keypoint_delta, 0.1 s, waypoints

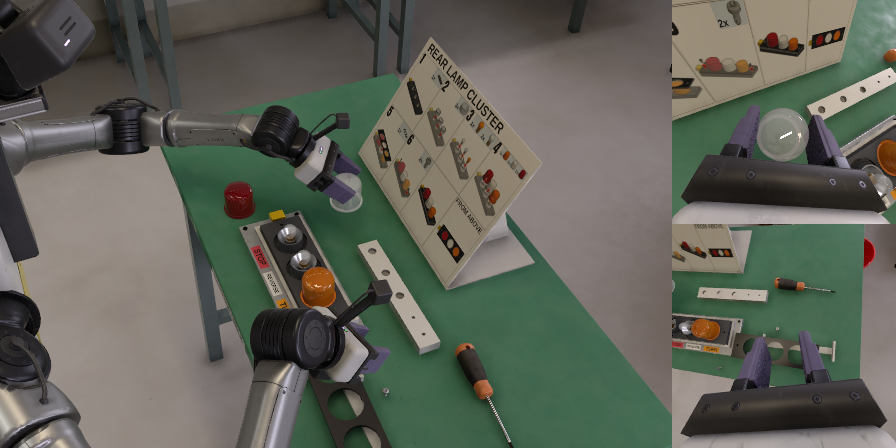R 52 917 686, 57 70 44, 61 0 -79, 36. L 36 1052 1178, 78 60 -14, -18 0 -98, 56. Base. Camera 1979, 1 70 71, 100 -1 0

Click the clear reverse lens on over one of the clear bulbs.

R500500500499502500499501501 L475478459486499487500499459 B500500500
